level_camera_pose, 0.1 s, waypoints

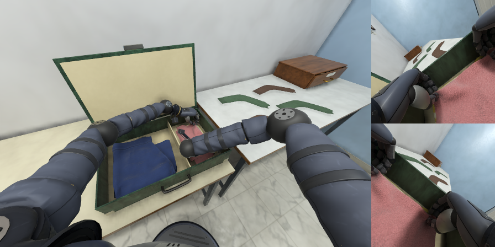R 138 558 375, 26 95 20, 80 -32 50, 8, tips 15 35 124, 21 59 125, 4 59 125, -12 59 122, -28 59 110. L 56 546 547, 32 95 6, -91 32 -28, 2, tips 16 -40 123, 21 -57 124, 4 -57 125, -13 -57 122, -28 -59 109. Base. Head 10 45. Camera 594, 0 71 71, 100 0 0
R534639344526595520580468550008t500500500i500500500m500500500r500500500l500500500 L514637387532595506409532472002t500500500i500500500m500500500r500500500l500500500 B500500500 E500500

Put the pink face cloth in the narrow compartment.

R534639344525595520581468550016t500496501i500503500m500504500r500504500l500507500 L514637387532595506409532472017t499510502i500495501m500495501r500494500l500493500 B500500501 E501503
